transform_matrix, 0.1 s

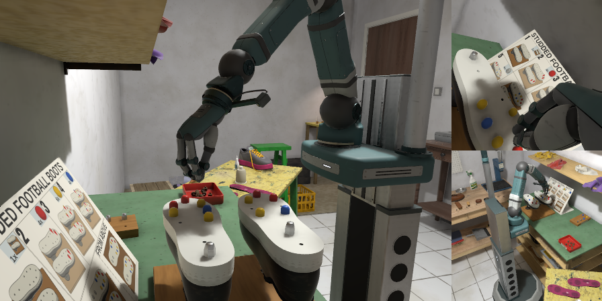R 541 274 244, 0 0 -100, 88 47 0, 0, tips 15 42 124, 24 51 125, 7 51 125. Base. Camera 638 882 409, -24 -95 -19, -97 24 1
matrix: -0.472 0.881 0.003 0.541 0.881 0.472 -0.001 0.274 -0.002 0.002 -1.000 0.244; gripper: 0.000; thumb: 0.015 0.042 0.124; index: 0.024 0.051 0.125; middle: 0.007 0.051 0.125
base: 0.000 0.000 0.000

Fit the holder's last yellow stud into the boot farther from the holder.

matrix: -0.413 0.911 0.003 0.565 0.911 0.413 0.000 0.246 -0.001 0.002 -1.000 0.243; gripper: 0.011; thumb: 0.015 0.032 0.124; index: 0.024 0.062 0.126; middle: 0.007 0.062 0.126
